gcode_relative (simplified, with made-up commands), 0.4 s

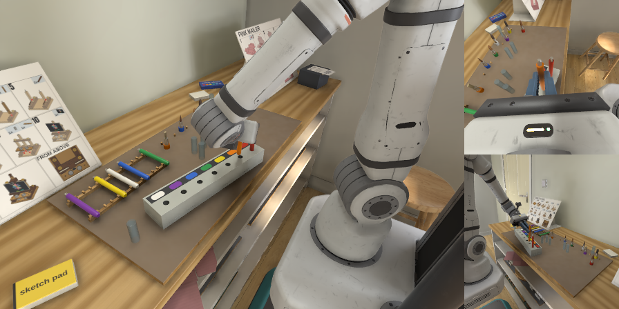R 375 -28 143, 19 -81 -55, -97 -23 0, 11. Base. Camera 111 499 502, 38 -71 -59, -86 -50 5

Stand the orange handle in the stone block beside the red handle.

G91 G1 X-1.0 Y-2.6 Z-18.2 A-1.2 B-0.5 C0.1 S8.3
